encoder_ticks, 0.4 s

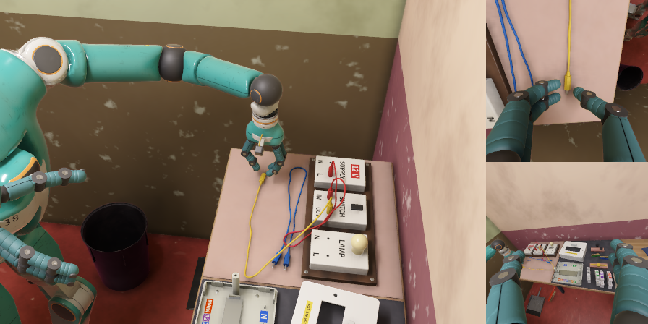R joints 71 72 1 124 79 -75 131, 500 -187 451, 78 53 -34, 50 -85 -18, 126, tips 0 -75 146, 12 74 147, -12 74 147. L joints 57 64 -24 83 70 -102 30, 524 414 45, 0 0 -100, -99 -17 0, 18, tips 0 18 146, 12 -17 147, -12 -17 147. Torso joints 446. Base. Camera 905 -522 998, -31 66 -68, 91 42 0
2853,2873,2060,3463,2948,1196,3535,126,0,-75,146,12,74,147,-12,74,147,2691,2779,1772,2988,2847,890,2386,18,0,18,146,12,-17,147,-12,-17,147,446,0,0,2048

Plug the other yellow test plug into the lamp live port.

2852,2873,2060,3463,2948,1196,3535,126,0,-75,146,12,74,147,-12,74,147,2671,2759,1762,2989,2827,918,2393,18,0,18,146,12,-17,147,-12,-17,147,446,0,0,2048
